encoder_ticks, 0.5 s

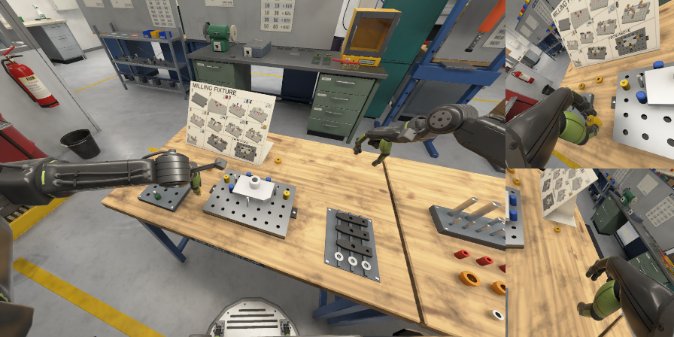R joints 94 71 -95 86 99 -53 -13, 541 -402 166, 0 0 -100, 91 42 0, 52, tips 15 13 124, 23 80 125, 6 81 126, -10 40 66, -21 39 60. L joints 88 47 -99 123 45 -86 97, 463 178 106, 0 1 -100, -96 -28 -1, 13, tips 15 -32 124, 23 -60 125, 5 -61 125, -10 -43 56, -22 -42 51. Torso joints 460. Base. Head -1 46. Camera 104 -2 569, 69 -1 -72, -2 -100 0
3122,2859,967,3028,3174,1449,1904,52,15,13,124,23,80,125,6,81,126,-10,40,66,-21,39,60,3048,2587,919,3451,2564,1073,3151,13,15,-32,124,23,-60,125,5,-61,125,-10,-43,56,-22,-42,51,460,0,0,2048,2036,2572

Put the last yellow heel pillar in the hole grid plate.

3105,2861,990,3029,3167,1444,1906,52,15,13,124,23,80,125,6,81,126,-10,40,65,-21,39,60,3083,2273,897,3391,2708,854,3521,0,17,-50,117,22,-51,122,5,-51,121,-10,-43,56,-21,-41,52,460,0,0,2048,2036,2572
